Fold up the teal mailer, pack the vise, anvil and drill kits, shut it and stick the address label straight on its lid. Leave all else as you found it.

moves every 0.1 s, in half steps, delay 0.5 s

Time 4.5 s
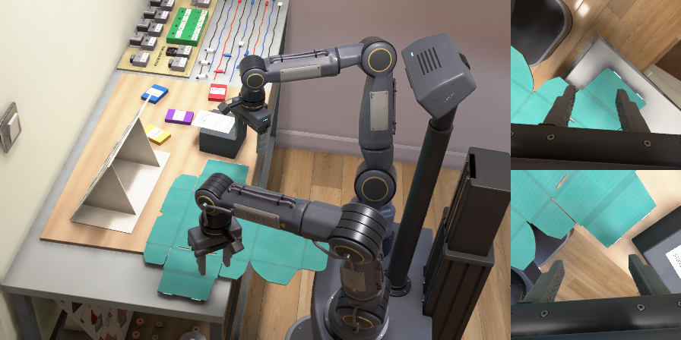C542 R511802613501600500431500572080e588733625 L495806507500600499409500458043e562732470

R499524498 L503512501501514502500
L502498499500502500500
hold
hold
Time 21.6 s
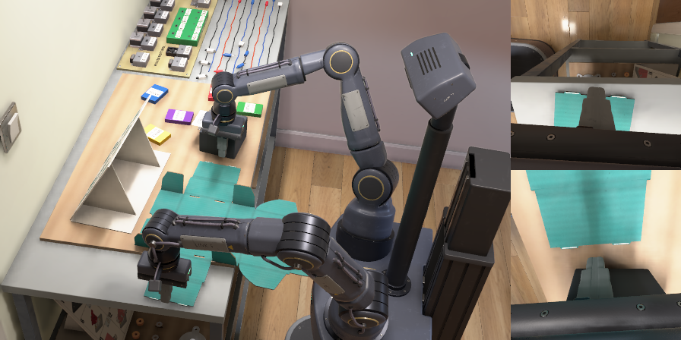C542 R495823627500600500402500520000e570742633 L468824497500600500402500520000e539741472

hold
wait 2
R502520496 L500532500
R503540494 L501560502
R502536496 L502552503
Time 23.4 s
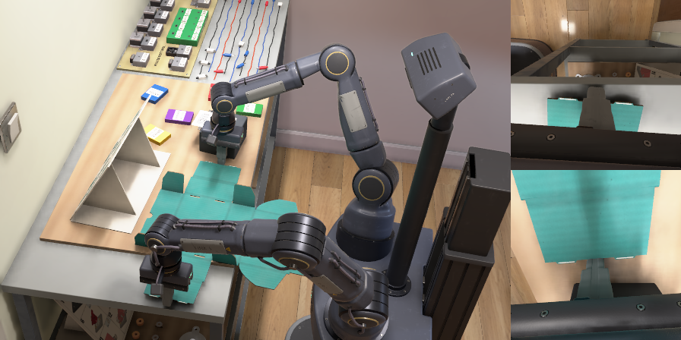C542 R494830625500600501402500521000e567743633 L469830500500600499402500520000e537742473

R493450460 L509448536
R492454454 L510452545
R493462451 L511458547
R495476464 L510474534
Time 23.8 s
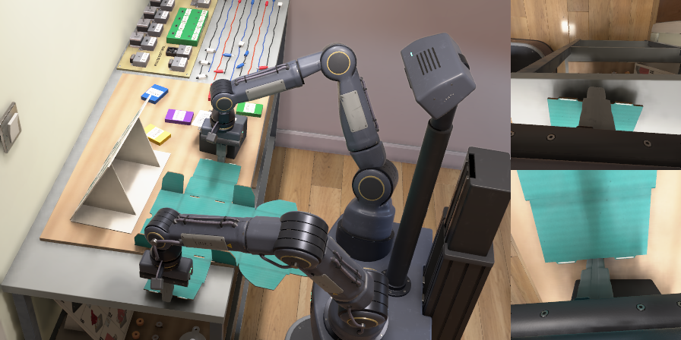C542 R494826624500600502402500521000e568743632 L469825500500600499402500520000e538741473

hold
hold
hold
L499518487514500497500
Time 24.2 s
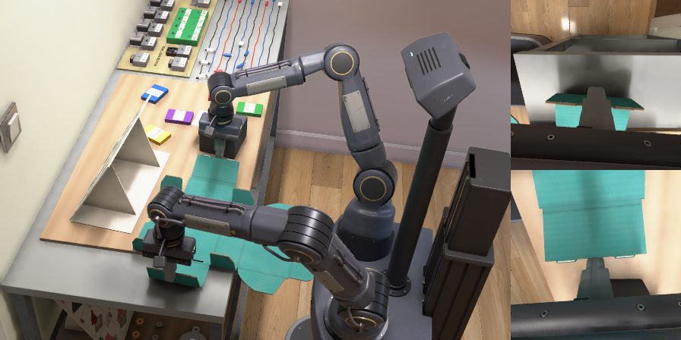C542 R493816617500600501402500520000e569741630 L470815508500600499402500520000e540739475

L500538475527498494500
L500554475531498494500
L501560490528500496500
L503560501517500497500
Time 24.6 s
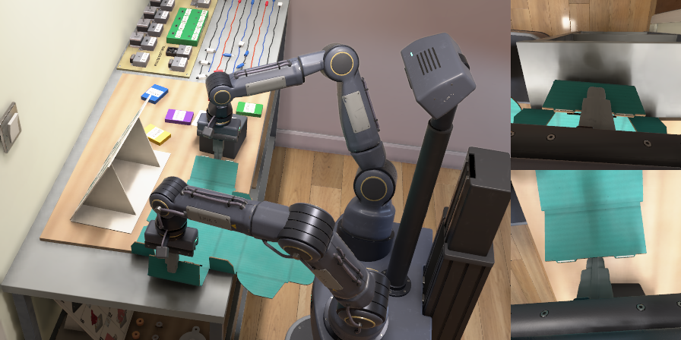C542 R492815614500600500402500520000e568741628 L471813511500600500402500520000e540739476

L504554507
L504532516488500502500
L506512522475500505500
L505498520480500505500
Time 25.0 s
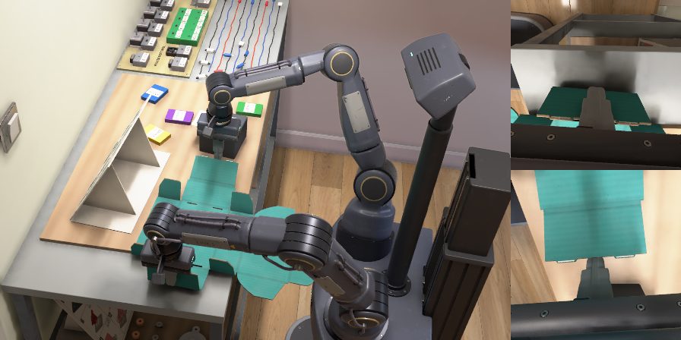C542 R492815614500600500402500520000e568741628 L471821507504599517402500520000e540741471

hold
hold
hold
R501500497 L504498502
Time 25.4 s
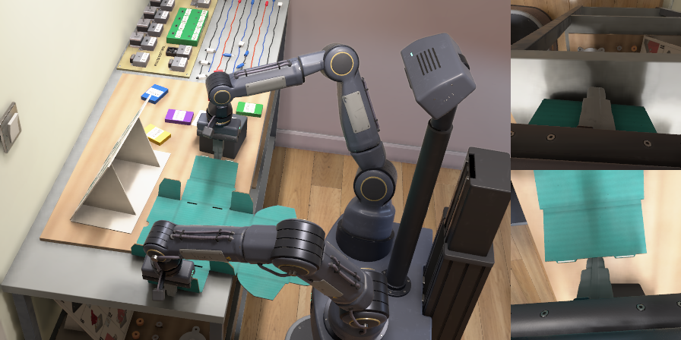C542 R492814614500600500402500520000e568741628 L471830508504599516402500520000e536743470

L505498509496502500500
R502500496 L508496523486502503500
L512496537481500504500
R503502498 L512496541486500503500
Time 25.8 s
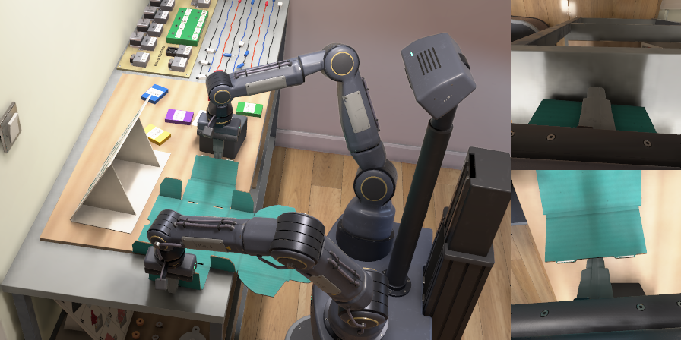C542 R492814614500600501402500520000e568741628 L471830510502599510402500519000e536742473

R503516498 L508498534
R502544499 L505498520
R501566497e480518514 L503498510
R501570495
R502576487 L500500504
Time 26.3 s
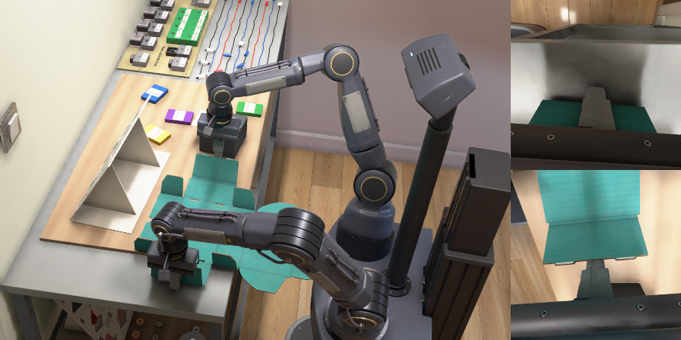C542 R492814614500600500402500520000e568741628 L472830513501600503402500520000e536742477

R498536485 L500498504
R500510484
L504498502
hold
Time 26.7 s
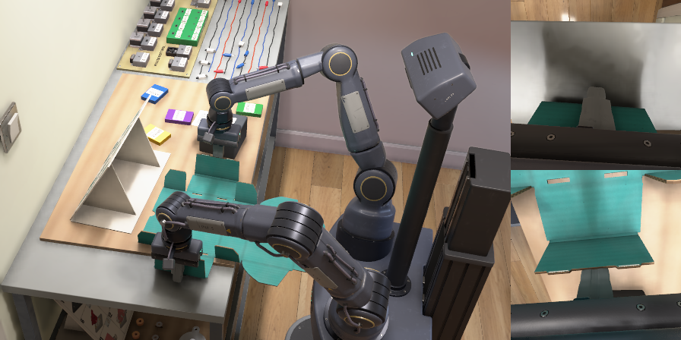C542 R492820614499600500402499520000e567742630 L473830518500600500402500520000e535741479

hold
R495494491 L498492504
R491482489 L493482504
R491466489 L495470507
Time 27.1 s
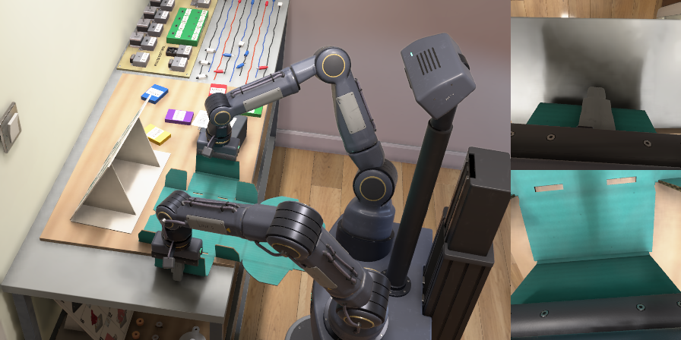C542 R492830612500600501402500520000e564744630 L473830518500600500402500520000e535742480

R496452484 L502460515
R498444476 L507452524
R496442465498500501500 L509448536
R491450443494500501500 L512450558506500499500
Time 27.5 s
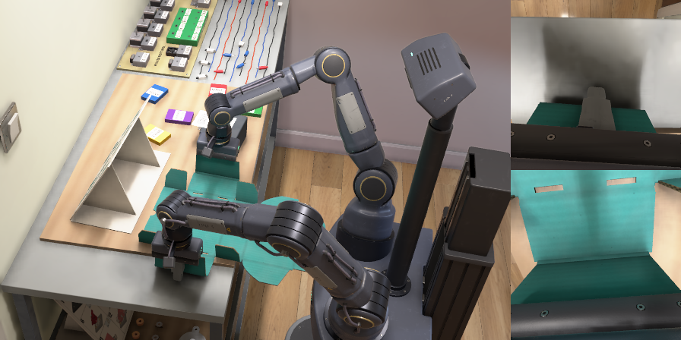C542 R492830612500600501402500520000e563744630 L473829518500600500402500520000e535742480

R485462421488500502500 L518458580512500498500
R483486413480500505500 L519482586519500496500
R488504426477500504500 L516504572520500495500
R501504497492500502500 L502506503508500498500
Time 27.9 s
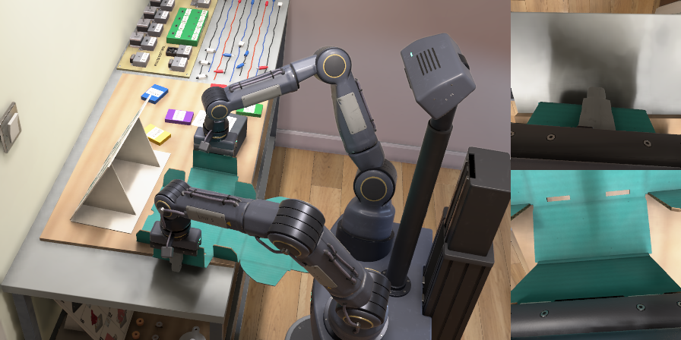C542 R490822609500600500402500520000e564743628 L473822521500600500402500520000e536741480

R517494573511500499500 L488494426492500502500
R524484611517500497500 L482484388486500503500
R524484603512500498500 L482482395488500502500
R514488566 L487488434
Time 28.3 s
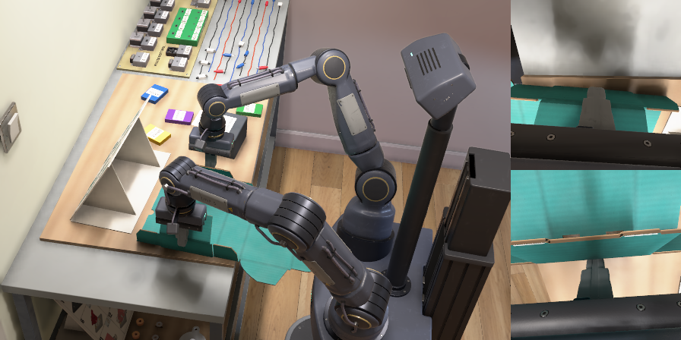C542 R487815595498600492402500520000e561743625 L475815535502600507402500520000e536740484

L497496474497500502500
hold
R502500499
R500494500500500500540 L503488501
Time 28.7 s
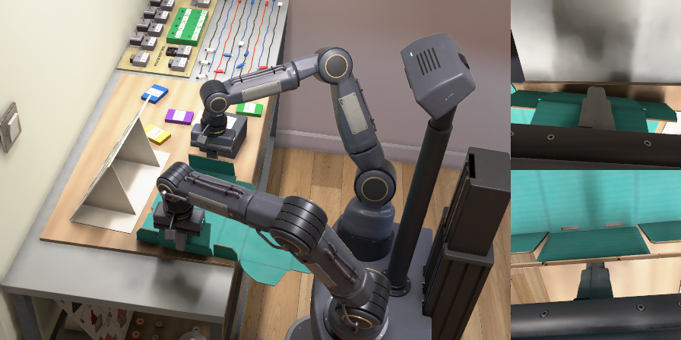C542 R489814603499600494402500520000e565742628 L474814527502600507402500520000e537740481

R492466502497500499540 L503444501500502500500
R482434505492498498540 L506398506500510500540
R475420505490498499540 L508394530500534500540
R469422499489500497540 L511420560499558498540
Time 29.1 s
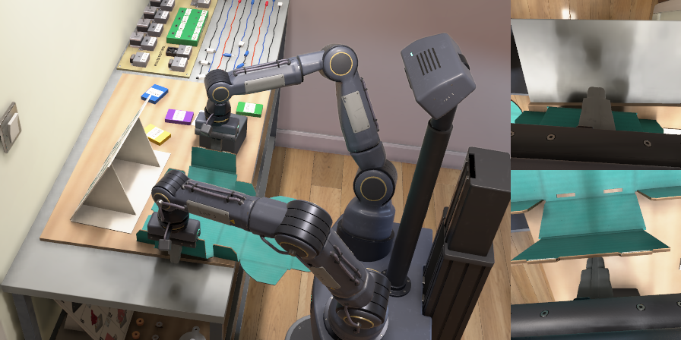C542 R491813612499600496402500520000e567742629 L472813518501600503402500520000e539739478

R461434481489500497540 L514458589499572498540
R452454461489500497540 L516486606499576498529
R447474443490498499540 L518502612499576498500
R445492437490500499539 L516514608499574498500
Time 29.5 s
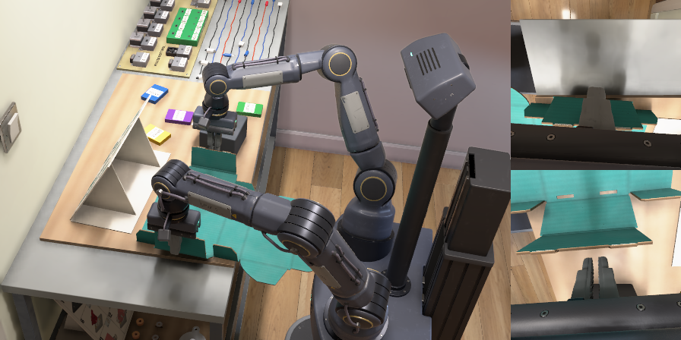C542 R489806612500600494402501520013e566742629 L472803519501600503403500523000e541738479

R453518442490500499500 L513546583502572499500
R461542451490500499500 L511580556502574499500
R480566472490500499500 L506604527501574497500
R496578493490500499500 L503610514502572496500
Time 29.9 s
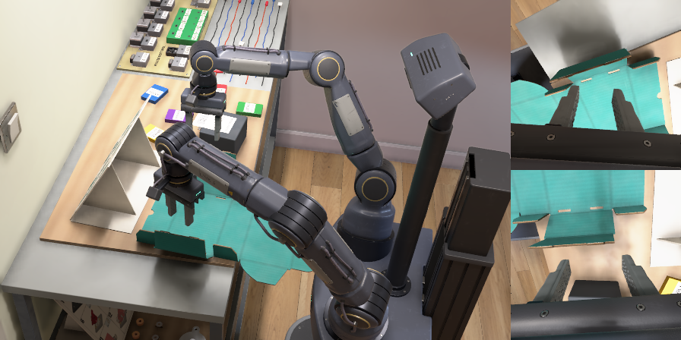C542 R481793609502599486402504519071e557746626 L475792535503600502423501564048e535740486

R506584506490500499500 L504614507502570496500
R508578507490498499500 L503610505503560498500
R506548503493498499500 L504584502502536499500
R505518501 L503556501
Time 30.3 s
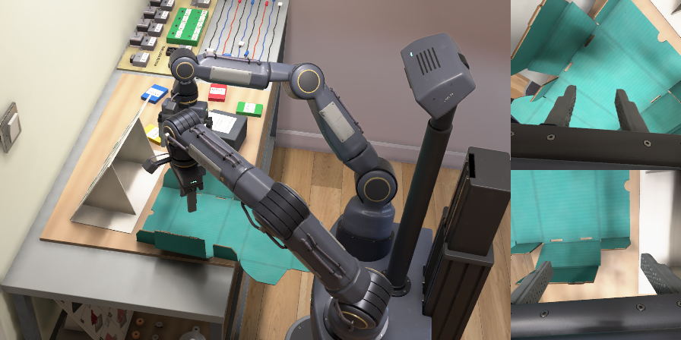C542 R470796597503598479402507518110e545752620 L477801552505600500466502594048e528745495

R514502497 L502526499501502502500
R523502496
R533490493
R545480490
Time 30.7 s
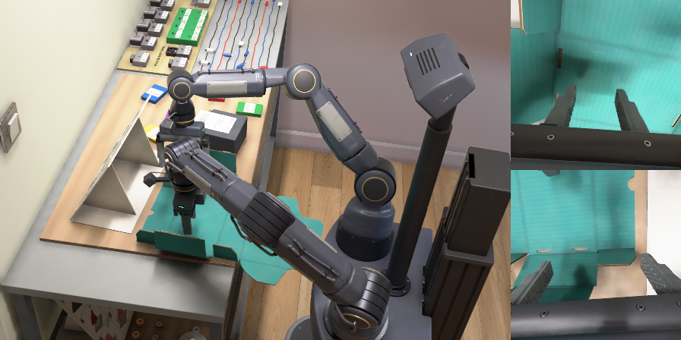C542 R470813597505596472402510517110e545755626 L478824555507600498514501599048e521752495

R557478486
R562484483e542474513
R566494478500498491500
R565504477499498487500
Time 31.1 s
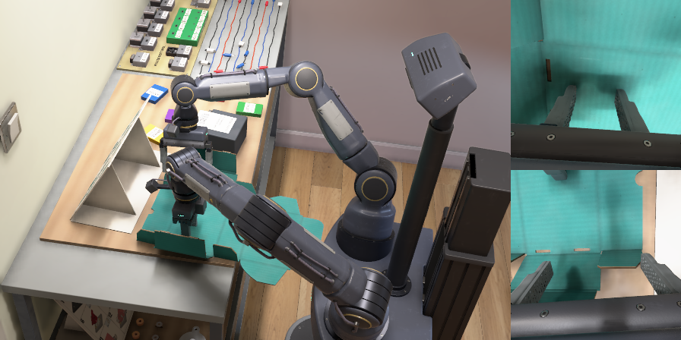C542 R472815597504596471402509517110e547755628 L478829555505600499520500598048e520753494

R562512476497498483500
R560518480
R582520486500500496500
R598520490502504508500
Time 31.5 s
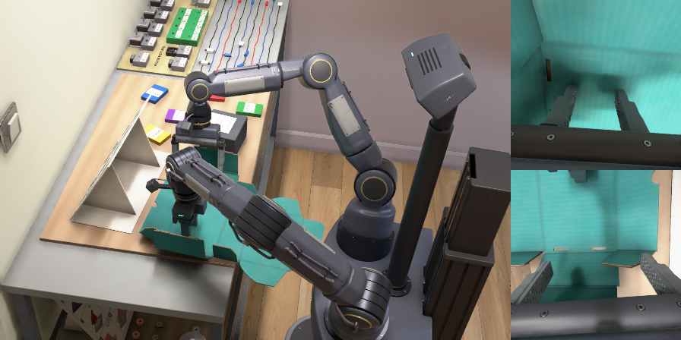C542 R481810595502596471402507517110e556748630 L478829555506600499522500598048e519753494

R574522497505506520500
R527522503507508528500
R490514506505508525500
R476502507503506517500
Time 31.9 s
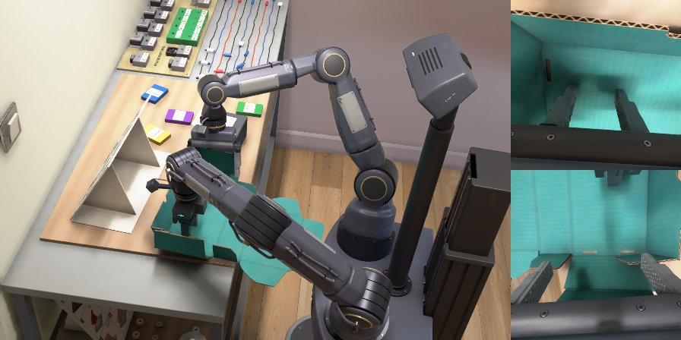C542 R493810591506595470402512516110e563744630 L478829555506600499522500598048e519753494

R462484510502504512500
R447470512502504512500
R432470514
R424482516502502508500
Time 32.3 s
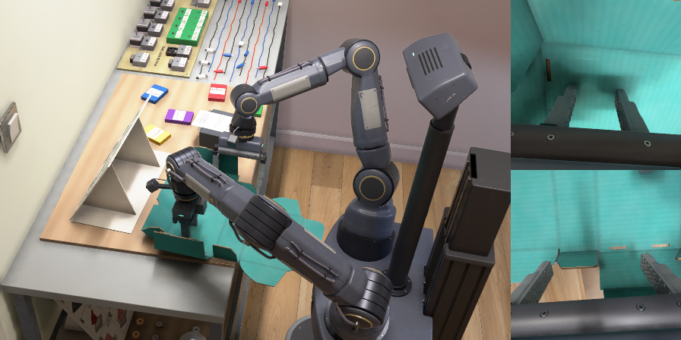C542 R506815590493596473402498520110e581737630 L478829555506600499522500598048e519753494

R422498517503502510500
R427510514 L510520497499502494500
R447526507500498496500
R471538498496494481475
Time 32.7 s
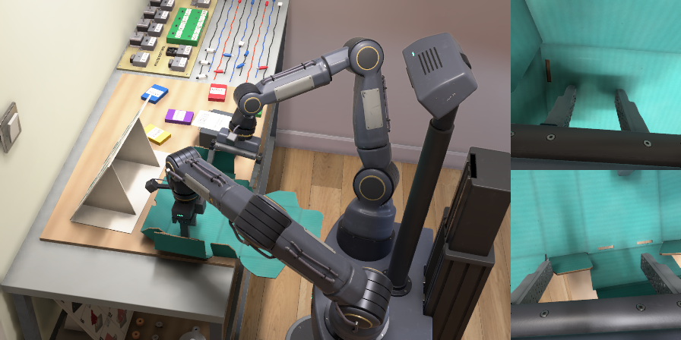C542 R500812592483595475403488523110e582736629 L477829555505600499520500598048e519753494

R494536490498496488500
R510532485500500500460
R518528478501500506460
R517530477501498502472 L508512498
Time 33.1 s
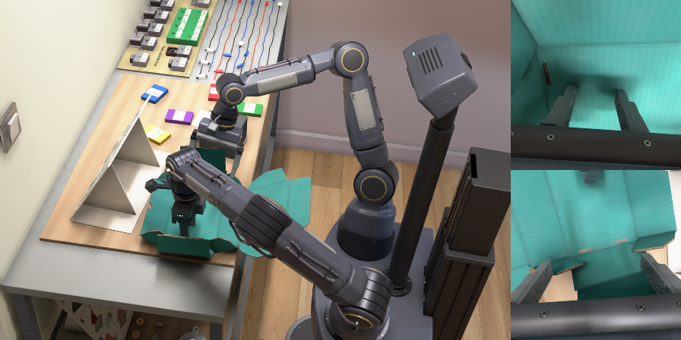C542 R487808595481595476404487524110e572740630 L477829555504600499520500598048e519753494

R507532484 L506468494
R502530492 L503416489
R502530499 L498374488509496495500
L495366487518492495500
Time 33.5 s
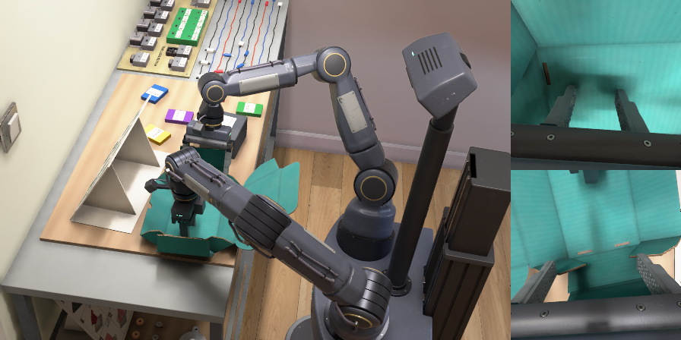C542 R485810594495596473402501521093e563744630 L477829555504600499520500598048e519753494

L491372475527488491500
L489388460533488488500
L480432429534486487500
L473482400533486486500
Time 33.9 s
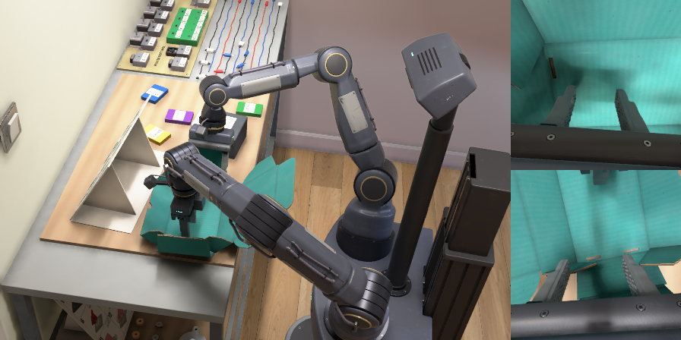C542 R487810590497596472402503520065e563744630 L477822554506600498520500598048e521751494

L469510384533486486500
L469516382533488486500
L469516382531488485500
L472516390527490487500
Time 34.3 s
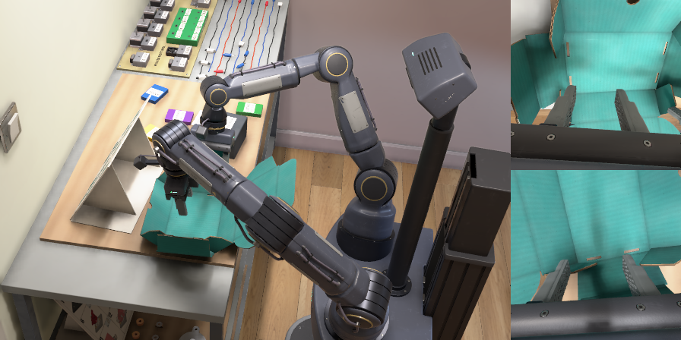C542 R488810590497596472402502520065e564743630 L475796549511598516513482598048e526747487

L482510432517494493500
L495504475
hold
hold
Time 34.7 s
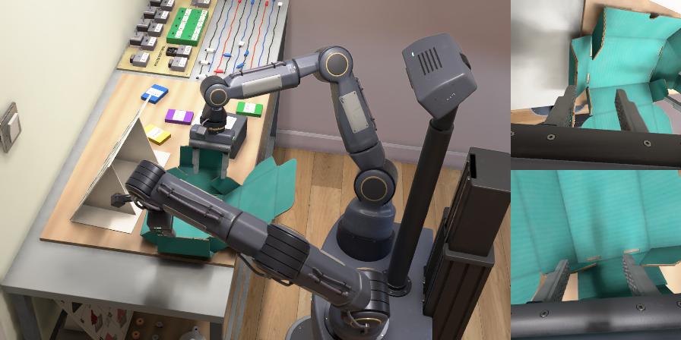C542 R488810590497596472402502520065e564743630 L469795527518590540501459591048e528749469

hold
hold
hold
L499498503
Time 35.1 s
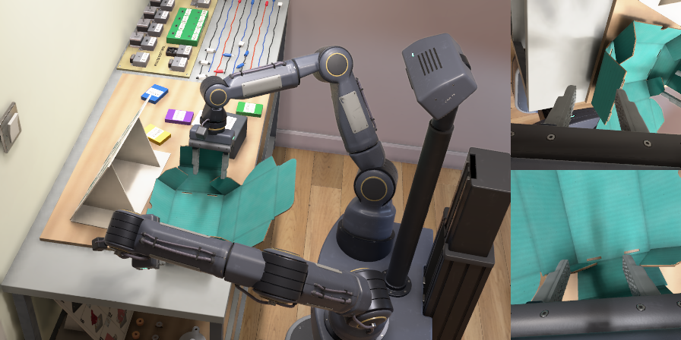C542 R488810590497596472402502520065e564743630 L465797512521582553494447585048e528754461

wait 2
L502500503
hold
L516484516
L541454539
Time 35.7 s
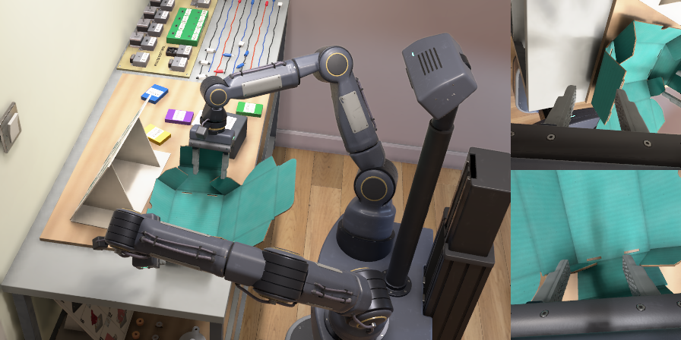C542 R488810590496596472402502520065e564743630 L465797512521582553494448585048e528754461

L551446570494502501500
L538470596484502504500
L521496614477504508537
L513504619475504509500
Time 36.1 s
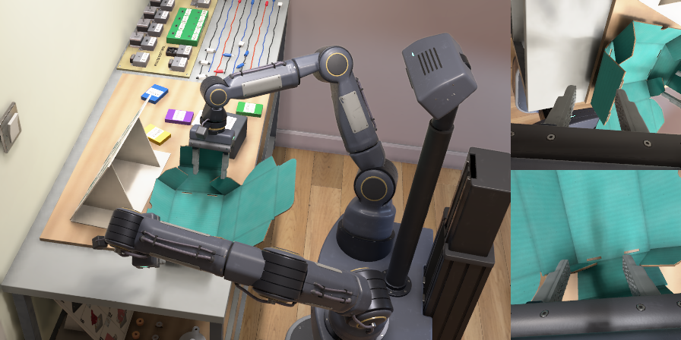C542 R488810590496596472402502520065e564743630 L465797512521582552494448585048e528754461

L511506620475504509500
L511508620474504508500
L512528606474504508500
L509562585473504509500
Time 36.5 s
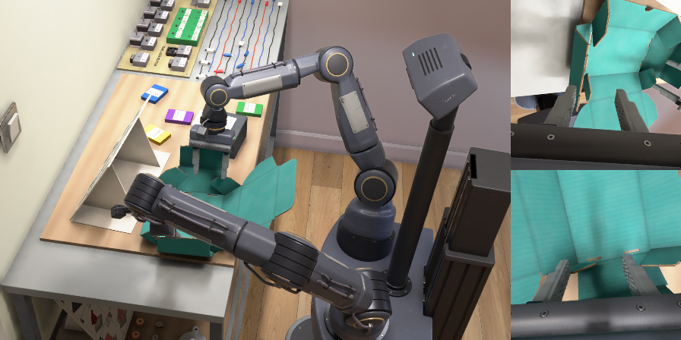C542 R488810590496596472402502520065e564743630 L473790528520586546496454589048e532748466

L506594554474504510500
L503614530474504510500
L501618511474504508500
L502622508476504507500
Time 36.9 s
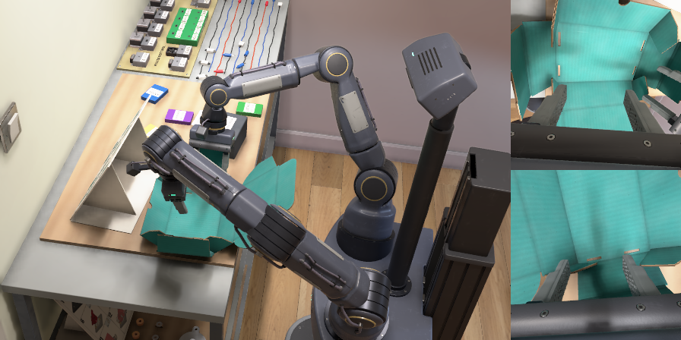C542 R488810590496596472402502520065e564743630 L476791552516594529501470596078e526747482

L501606506482504505500
L502572503
R499518503503500505540 L500536500
R499494503503500505540 L501516497
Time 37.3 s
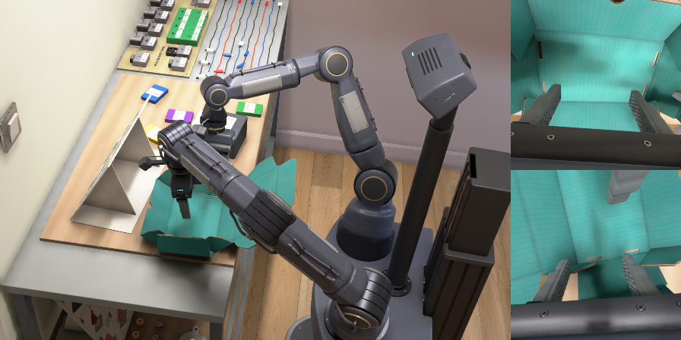C542 R488810590496596472402502520065e564743630 L477811562510599510505490599085e522750496

R516480507504500511540 L502516499500502500500
R546480513505502525540 L506516499499508498500
R559490515505502525539 L511520499499514498500
R537496509503502514500 L515524498501518497500
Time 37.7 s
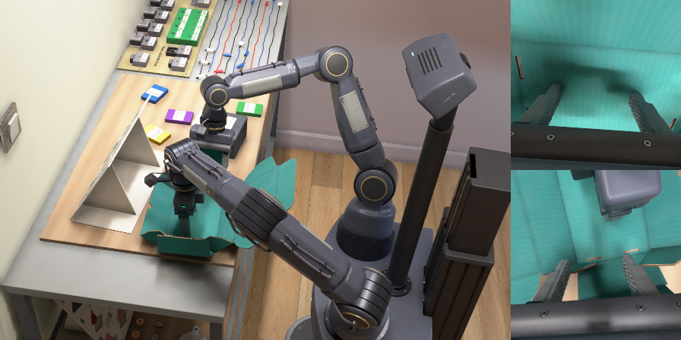C542 R488810590496596472402502520065e564743630 L477829563507600499508500600085e518755502

L512526498501516497500
hold
L508526498
hold
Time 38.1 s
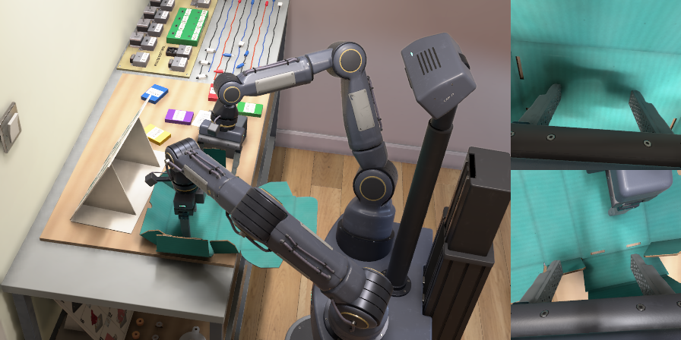C542 R494807592487596475403492521092e572740630 L477829564506600499510500599085e518755502

hold
R513512499500492496500
R525526500498486492500
R519528501
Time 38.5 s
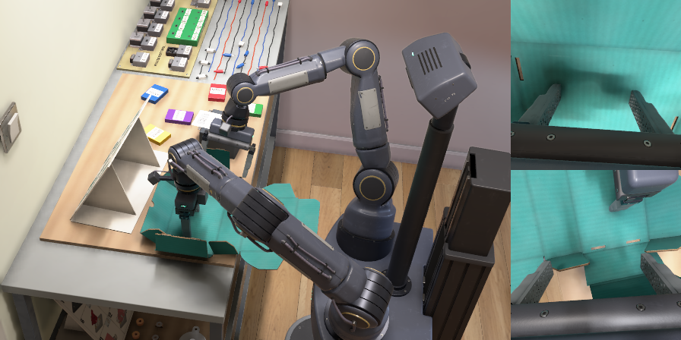C542 R496807593483595476403488522109e580737629 L478829564505600499516500599085e518754501

R503524501
R488514502500500504500
R479504503502502508500
R468492504502502508500
R456484507501502506500
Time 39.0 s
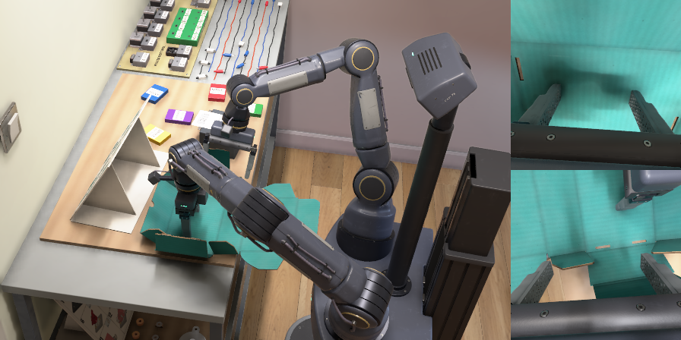C542 R498809593487596474402491517109e579737630 L478829564505600499516500599085e518754501

R445490508501502506500
R439496507500502509500
R438506508501504511500
R438512508502504512500
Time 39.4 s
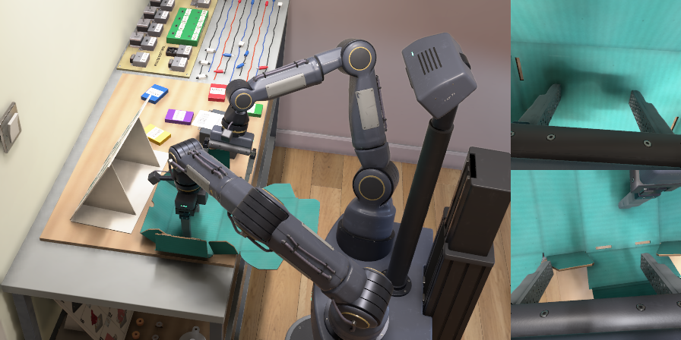C542 R497813593486596474402490516110e578738630 L478829564505600499516500599085e518754501

R457514506
hold
hold
hold
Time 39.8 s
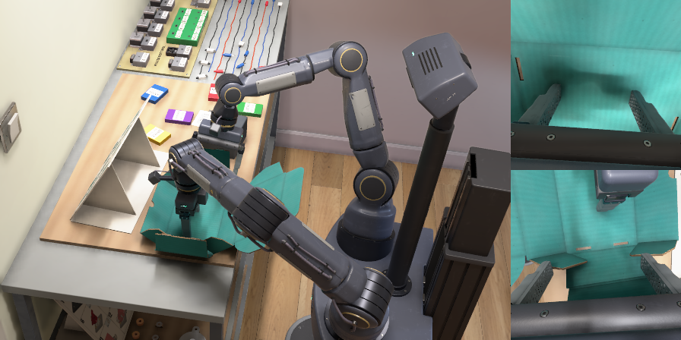C542 R488809595483595474402487517110e572740631 L478829564504600499516500599085e518754501

R499516498500494488500
R499524494500490475475
R506522490500492479500
R518514487501496493460
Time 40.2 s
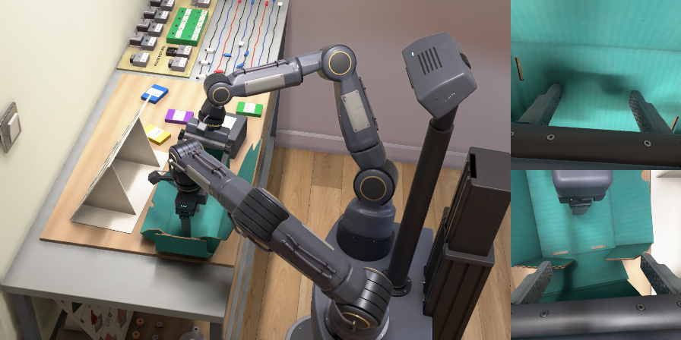C542 R479810596480595475403484518109e566743631 L478829564504600499516500599085e518754501

R530518480499498494460
R527522478500498491460 L508518498
R516520484500498491500 L506474494
R507516492 L503422489
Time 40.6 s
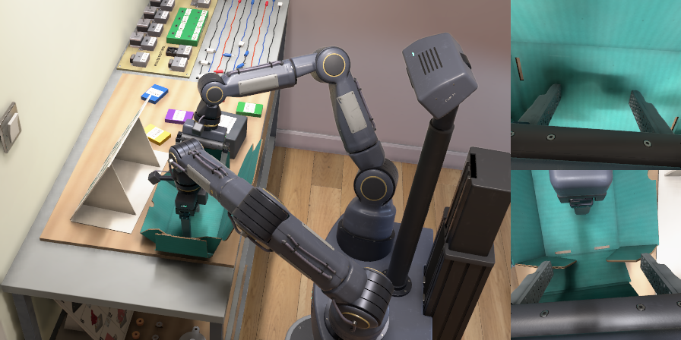C542 R479811596486595474402491516109e560746630 L478829564504600499516500599085e518754501

R505514497 L498376488505502497500
L498364488510498497463
L497368483518492495500
L496380472526488492500
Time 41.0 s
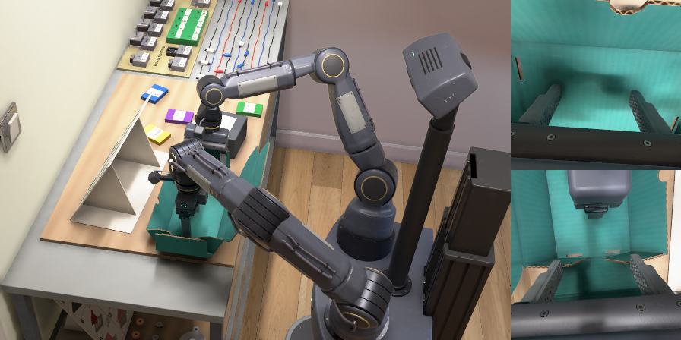C542 R483811592494596473401497513077e561745630 L478829564504600499516500599085e518754501

L489412440532484491500
L483452406532484491500
L480482385529486490500
L480494380528486489500
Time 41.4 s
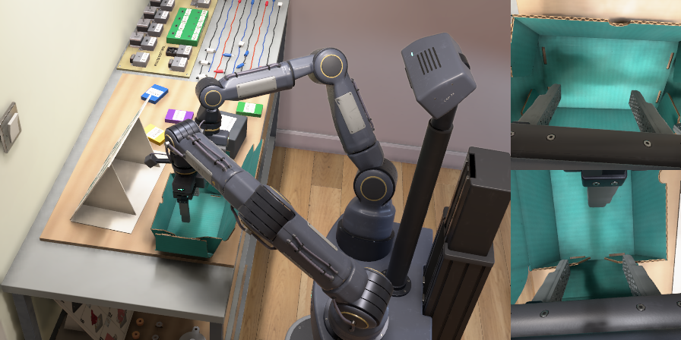C542 R484812592495596472401499513066e561745630 L477809561507600502517497599085e522750499

L480502380530486488500
L480508385528486489500
L479530386526488490500
L480548403522490490500
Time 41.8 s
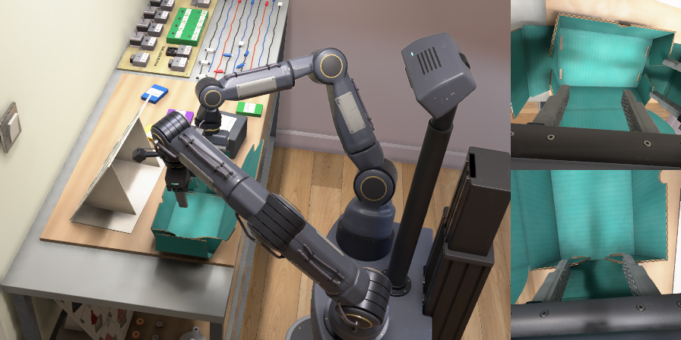C542 R484812592496596472401499513066e561745630 L475791550511597523506476597058e527746486

L488540438515494494500
L495514480505498497500
hold
hold
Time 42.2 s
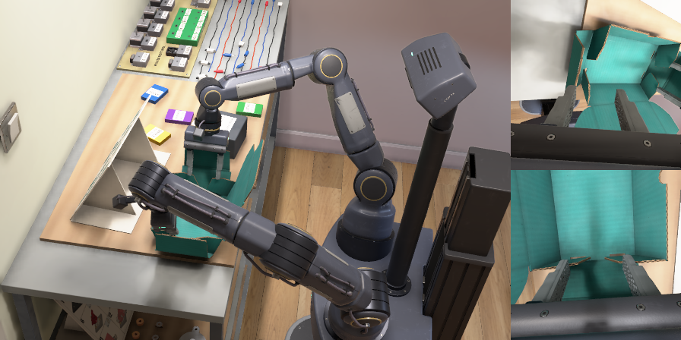C542 R484812591496596472401499513066e561745630 L470791525515589544494457590048e533747468

L500530509501502502500
L498560517503506505500
L496578521506510506500
L497572523508512507500
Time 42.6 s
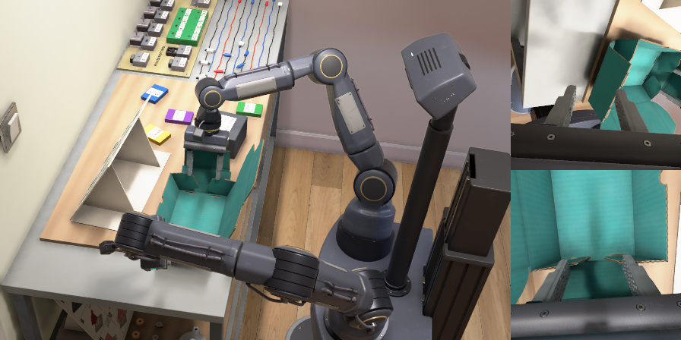C542 R484812591496596472401499513066e561745630 L467797512517582554487447584048e533750460

L502554536515512505500
L508526551519510505500
L512510558520512507500e487526485
R503512501502500499481 L515506558521512509500e485532478
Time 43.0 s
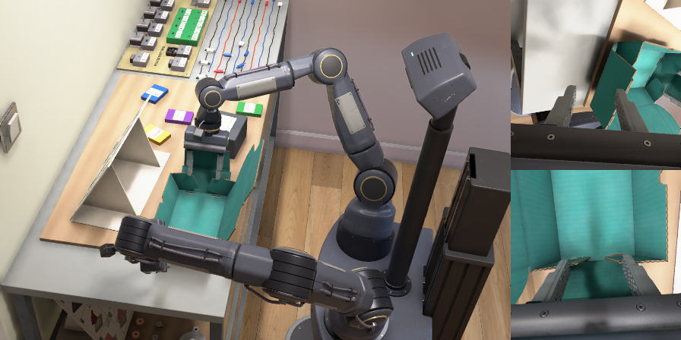C542 R484812591496596472401499513066e561745630 L467803513518582555489446584048e532751459

R501516495 L513498559515512510500e483532482
R503520489502502499463 L513490559505510509500e483524494
R501526490 L512488553490506506500e485504518
R501530495501500497460 L509490543478502506500
